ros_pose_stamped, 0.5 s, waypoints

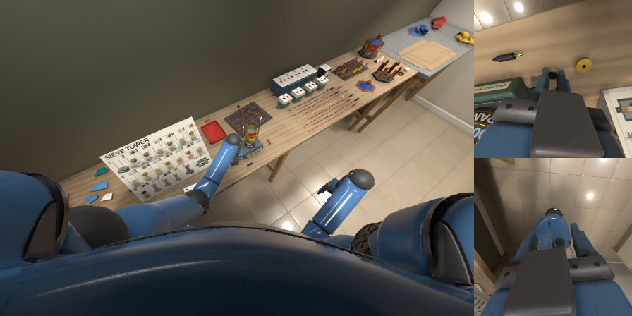R 316 -416 99, 0 0 -100, -64 -76 0, 69. L 515 39 19, 1 0 -100, -22 98 0, 19. Base. Camera 96 3 840, 48 2 -87, 5 -100 0
right_pose: {position: {x: 0.3161, y: -0.4156, z: 0.0987}, orientation: {x: 0.939, y: -0.343, z: -0.001, w: 0.001}}
right_gripper: {position: 0.0687}
left_pose: {position: {x: 0.5146, y: 0.0395, z: 0.0189}, orientation: {x: -0.110, y: 0.994, z: -0.001, w: 0.002}}
left_gripper: {position: 0.0187}
base: {forward: 0.0000, left: 0.0000, turn_left: 0.000}

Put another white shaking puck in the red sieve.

right_pose: {position: {x: 0.3162, y: -0.4156, z: 0.0987}, orientation: {x: 0.939, y: -0.343, z: -0.001, w: 0.001}}
left_pose: {position: {x: 0.5145, y: 0.0320, z: 0.0441}, orientation: {x: -0.145, y: 0.989, z: -0.001, w: 0.003}}
left_gripper: {position: 0.0000}
base: {forward: 0.0001, left: 0.0000, turn_left: 0.000}
